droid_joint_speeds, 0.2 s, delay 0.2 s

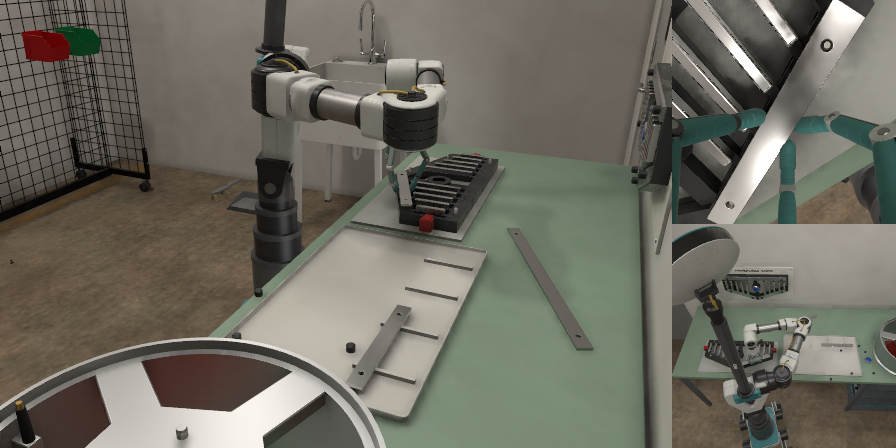R joints 94 41 -85 130 -91 94 85, 355 -77 55, 5 1 -100, -100 -6 -5, 25, tips 0 -25 199, 11 11 198, -12 11 197. Torso joints 265. Base. Camera 349 -1563 611, -10 91 -41, 99 11 0

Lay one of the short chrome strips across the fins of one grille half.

[0.00, 0.00, 0.00, 0.00, 0.00, 0.00, 0.00, 0.87, 0.000, -0.050, 0.010, 0.025, 0.030, 0.010, -0.020, 0.030, 0.005, 0.000, 0.000, 0.000, 0.00]
